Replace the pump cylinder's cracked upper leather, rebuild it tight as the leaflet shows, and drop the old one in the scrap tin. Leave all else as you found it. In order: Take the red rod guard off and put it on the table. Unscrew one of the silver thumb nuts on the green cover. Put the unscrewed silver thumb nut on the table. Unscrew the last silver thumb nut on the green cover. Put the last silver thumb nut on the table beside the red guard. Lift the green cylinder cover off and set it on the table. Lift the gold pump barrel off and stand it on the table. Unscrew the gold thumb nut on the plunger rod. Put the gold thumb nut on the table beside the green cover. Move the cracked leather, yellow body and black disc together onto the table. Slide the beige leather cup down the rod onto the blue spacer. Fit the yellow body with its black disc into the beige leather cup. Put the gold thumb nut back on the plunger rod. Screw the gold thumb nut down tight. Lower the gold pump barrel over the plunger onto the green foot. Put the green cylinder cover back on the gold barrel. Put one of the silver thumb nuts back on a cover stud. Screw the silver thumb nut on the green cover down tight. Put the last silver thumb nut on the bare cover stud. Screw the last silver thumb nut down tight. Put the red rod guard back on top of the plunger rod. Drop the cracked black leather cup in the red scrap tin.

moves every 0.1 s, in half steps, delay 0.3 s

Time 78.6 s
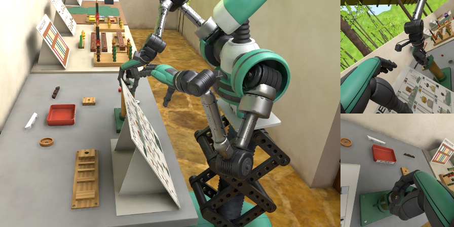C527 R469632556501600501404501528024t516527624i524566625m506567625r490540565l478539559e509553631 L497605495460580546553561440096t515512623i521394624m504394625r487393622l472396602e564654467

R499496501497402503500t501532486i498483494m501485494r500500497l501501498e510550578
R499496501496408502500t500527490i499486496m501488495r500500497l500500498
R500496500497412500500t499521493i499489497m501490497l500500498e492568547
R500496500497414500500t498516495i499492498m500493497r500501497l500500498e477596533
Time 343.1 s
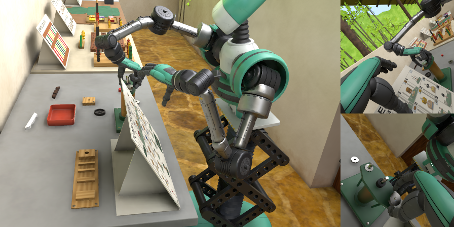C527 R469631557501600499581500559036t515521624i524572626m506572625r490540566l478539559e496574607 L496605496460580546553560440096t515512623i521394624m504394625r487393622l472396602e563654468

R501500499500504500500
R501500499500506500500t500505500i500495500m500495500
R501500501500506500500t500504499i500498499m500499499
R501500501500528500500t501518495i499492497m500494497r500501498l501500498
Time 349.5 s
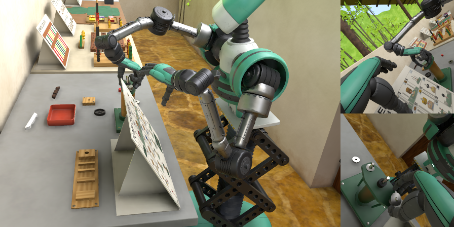C527 R469632557500600499581500559036t515521624i524572626m506572626r490541566l479539560e496575607 L496605496461580546553560440096t515512623i521394624m504394625r487393622l472396602e564654468

R500500500500518500500t502521494i499493497m500493496r500500498l500500498
R501498501500556500500t503532488i498487495m500487493r500500497l501500497
R504498501501594499500t504536485i498484495m499484493r500500497e496502551
R504498501501612499500t505540482i498482494m499482492r500500497l501501497
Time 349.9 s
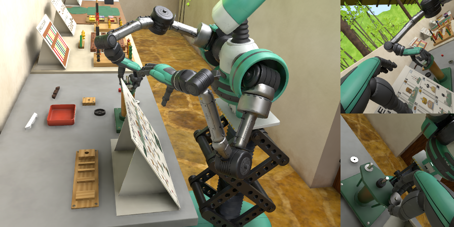C527 R469632557500600499584500554027t515524625i524566625m506567625r490541566l479539559e496575608 L496605496460580546553560440096t515512623i521394624m504394625r487393622l472396602e564654468

R504498501501614499500t505540481i497482493r500500497e498516599
R504496501500616497500t506539482i497480493m500480492r500500497l500500498e501540616
R503496500499616499500t506534486i497485495m500485494r500500497l500500498e512540624
R503496500499616499500t507527491i498489497m499488496l500500498
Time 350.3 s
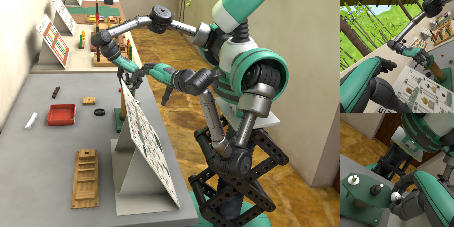C527 R469632557499600500599501489023t514527624i524564624m506566624r490540562l479540556e495576622 L496605496460580546553560440096t515512623i521394624m504394625r487393622l472396602e564654468

R503496500499616499500t506520494i498491498m499490497r500501497l500501498e540486601 Le499502501
R501498499500616500500t506514497i499494499m499493498l500501498
R503498497500614500500t505510498i499495499m500494499e552450565
R503498497499602499500t504508499i499497499m500496499r500501498l500501499
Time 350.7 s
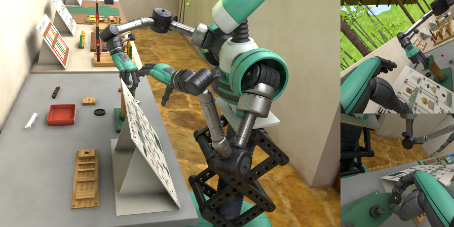C527 R469632557500600501557500418023t513527624i524565625m506567625r490540559l479540553e500579646 L496605496460580546553560440096t515512623i521394624m504394625r487393622l472396602e564654468

R501498499499590499500t503506498m500497499
R503500497500584500500t502507498r499501500e541416489
R503500497500580500500t502510498i499496499m500495498
R503498497500576500500t503517496i499493498m500493497
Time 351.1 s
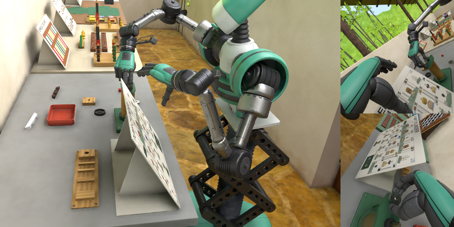C527 R469632556501600500481500402025t515526625i524565625m506566625r490542556l478542551e509568655 L496605496461580546553560440096t515512623i521394624m504394625r487393622l472396602e563654468

R501500499501576501500t504527491i498488496m500488495l500499501e520444456
R501500499501582501500t505531488i498486495m500485494e495484468
R500500500501588501500t505528490i498487496m500486495l501500500e471514470
R500500500501598499500t505526491r500501499e464512450
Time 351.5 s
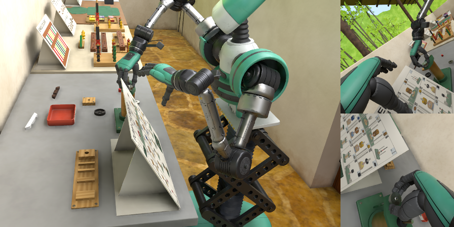C527 R469632556501600500430501429024t515526624i524565625m506566625r490542557l478542551e516551647 L496605496460580546553560440096t515512623i521394624m504394625r487393622l472396602e563654468

R500500500501608499500t504525492i498488497m500488496l500501499
R500500500503614500500t503521493i498490497m500490496
R501500499503614500500t502517496i499493498m500493498e488486387
R501500499503580500500t502512497i499495498m500495498
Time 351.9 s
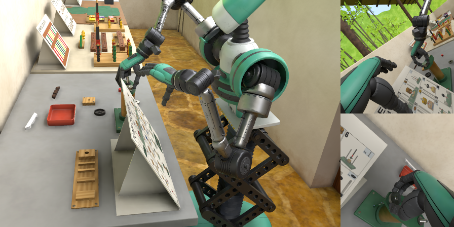C527 R469632556501600499401501489023t516527624i524565625m506566625r490543557l478542552e510552636 L496605496460580546553560440096t515512623i521394624m504394625r487393622l472396602e564654468

R501500499503534500500t502509498i499496499m500496499
R501500501t503507498i499496499m500496499
Rt503510498i499494499m500493498
hold
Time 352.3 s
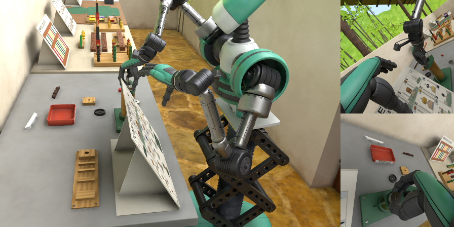C527 R468631556500600499415500553024t515527624i524566625m506567625r490543556l478542551e509550620 L496605496461580546553560440096t515512623i521394624m504394625r487393622l472396602e564654468

Rt501515496i499492498m500492497
Rt501510497i499495498m500495498
R501500499500498500500t500502500i500499500m500499500
R500500500500482500500t500499500i500501500m500501500
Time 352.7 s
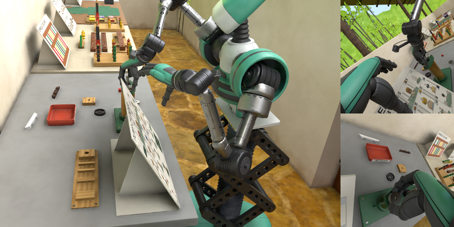C527 R469631556500600500416500554024t516526624i524565625m506566625r490543556l478542551e509550620 L496605496460580546553560440096t515512623i521394624m504394625r487393622l472396602e564654468

R500500500499440499500t500498500i500502500m500502500
R500500500497402500500t500498500i500502500m500502500e509510593
R501498501499386501500t500497500i500503500m500502500
R503498500499386501500t500497500i500504500m500503500e512536607
R501498499499394501500m500503500r500499501l500499501
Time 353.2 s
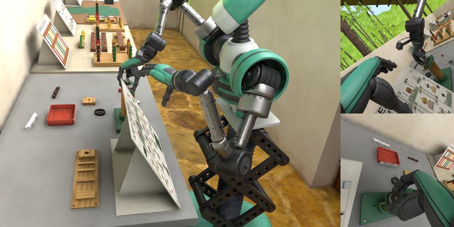C527 R468632556501600500401501516029t516524624i524568625m506569625r490543556l478542551e509551631 L496605496460580546553561440096t515512623i521394624m504394625r487393622l472396602e564654468

R500498500497400503500t499499500r500500503l500500503e507550578
R500498500496408502500r500499504l500499504
R499498501497414500500r501497505l501498505e487574549
R499498501497416500500r500497504e476596535
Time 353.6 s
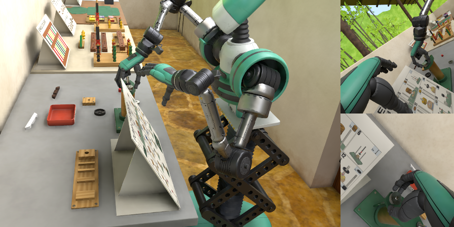C527 R469632556501600501420501441035t516521624i524572625m506572625r490542557l477542552e511560650 L496605496460580546553560440096t515512623i521394624m504394625r487393622l472396602e564654468

R497500503497412500500r500498504l501500502e470608521
R497500503499410501500r500500502l500500502e464606494
R499500504500402500500r500500502
R502500504499392499500
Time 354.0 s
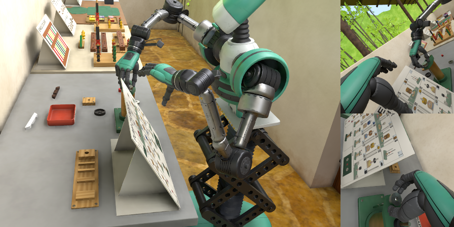C527 R469632556500600500472500404036t516521624i524572625m506572625r490539563l478540557e507579658 L496605496460580546553560440096t515512623i521394624m504394625r487393622l472396602e564655468

R501500501499386499500r500501502l501500501
R500500500499384499500
R501500499499384499500l501499501e463500394
R501500499500384500500
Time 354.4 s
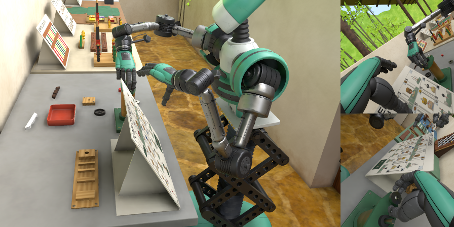C527 R469632557500600500547500412036t515521624i524572625m506572625r490540565l478540559e498591647 L496605496460580546553560440096t515512623i521394624m504394625r487393622l472396602e564654468

R500498500500384503500e482486393
R500500500501384501500e494474398
R501500499501388501500e505438406
R503498497501394501500e520406414
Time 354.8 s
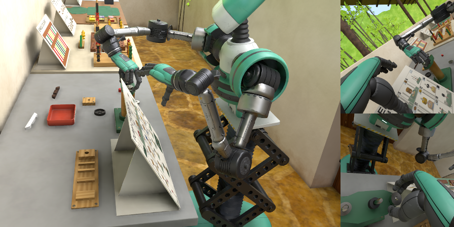C527 R469632557500600498598500479036t515521624i524572625m506572625r490540566l479539560e492591625 L496605496460580546553560440096t515512623i521394624m504394625r487393622l472396602e564654468

R500496500503412503500e526414434 Le500500500
R499496501503450503500
hold
hold
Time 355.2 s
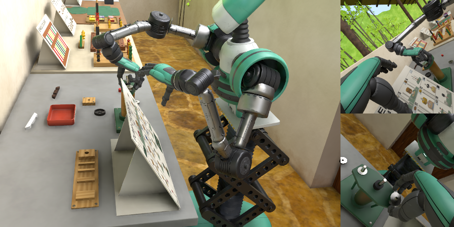C527 R469632556501600499585500553036t515521624i524572625m506572625r490540566l479539560e495576608 L496605496460580546553560440096t515512623i521394624m504394625r487393622l472396602e564654468

hold
R501500501500504500500t500504500i499497500m500496500
R503498500500506500500t500505500i499495500m500495500
R500498500500506500500t499505500m500495500
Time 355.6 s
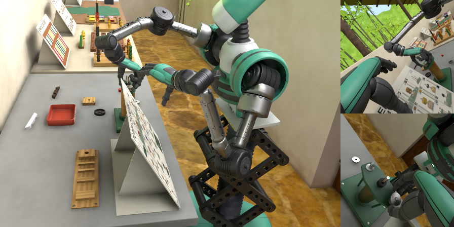C527 R469632557500600500581500559036t515521624i524572625m506572625r490540566l479539560e496575607 L496605496461580546553560440096t515512623i521394624m504394625r487393622l472396602e564654468

R500500500500514500500t499501500i500501500m500499500e501496501
R501500501500552500500t500512497i500497499m500496498r500500499l500500499
R501498501500592500500t502526492i499489497m499489496r500500497l500500497e496502548
R501500501501610499500t504534487i498484496m499485494l501500497
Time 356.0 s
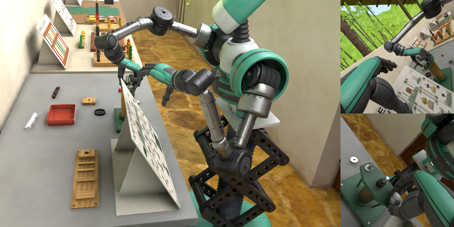C527 R469632557500600500585500553029t515524625i523568625m506567625r490540566l479539560e496575607 L496605496460580546553560440096t515512623i521394624m504394625r487393622l472396602e564654468

R503498503500614497500t506536484i498484494m499485493r500500497e495516599
R503498503500616497500t507537483i498483494m500484493r500500497l501501497e502536617
R503498503500616497500t507536484i498485494m500485493r500500497e511536620
R504496501500616500500t506532487i498487495m500487494r500500497l500500498
